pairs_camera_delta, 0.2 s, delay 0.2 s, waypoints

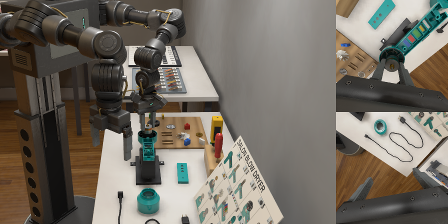R -158 101 1067, -2 91 42, 80 27 -53, 110. L -83 56 1554, -3 90 43, -83 22 -52, 35. Base. Camera 900, 2 -90 -43

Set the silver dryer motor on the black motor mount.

R: position x=+1 y=+1 z=+0 rotation rx=+0.0 ry=-0.5 rz=-0.4 | L: position x=+0 y=+11 z=+5 rotation rx=-0.5 ry=+0.0 rz=+0.1 grip=-7 | base forward=-1 left=+0 turn_left=+0.0
